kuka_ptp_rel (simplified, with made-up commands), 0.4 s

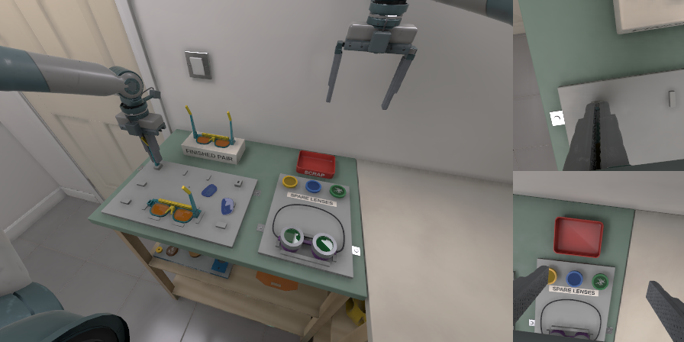R joints 114 10 -101 57 -67 97 -134, 723 -65 266, 0 0 -100, 0 -100 0, 128. L joints -51 120 31 94 108 -66 22, 573 525 39, 0 0 -100, 3 -100 0, 5. Torso joints 662. Base. Camera 135 27 519, 69 21 -69, 30 -96 0

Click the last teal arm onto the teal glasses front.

R: PTP_REL {A1 0.04, A2 0.03, A3 0.01, A4 0.10, A5 0.01, A6 0.00, A7 0.08}
L: PTP_REL {A1 6.53, A2 -3.11, A3 -2.16, A4 8.03, A5 -2.61, A6 -2.42, A7 5.11}
L: GRIP(0.0)
